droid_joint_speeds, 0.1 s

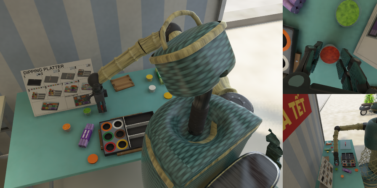R joints 94 20 57 89 95 59 0, 767 -7 851, 0 -1 -100, 92 -39 0, 47. Torso joints 766. Base. Camera -192 350 2039, 55 -38 -74, -60 -80 -3

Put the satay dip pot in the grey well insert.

[0.30, 0.09, 0.07, 0.37, 0.10, 0.16, 0.18, 0.61, -0.001, 0.000, 0.000, 0.00]
